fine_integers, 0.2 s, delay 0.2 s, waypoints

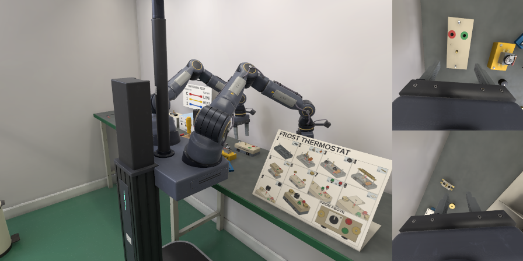R 568 -330 117, 16 -7 -98, -81 -58 -9, 42. L 572 82 93, 0 -15 -99, -100 -1 0, 85. Base. Camera -572 -877 612, 60 73 -31, 77 -64 0
56846,-32982,11735,-27717,14343,-2794,4194,57228,8151,9338,21608,-21302,1611,8463,0,0,0

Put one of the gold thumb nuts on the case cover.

56141,-28269,10834,-31098,5767,-1634,4194,57176,9599,8317,20176,-19881,4191,8463,-2,-21,-1
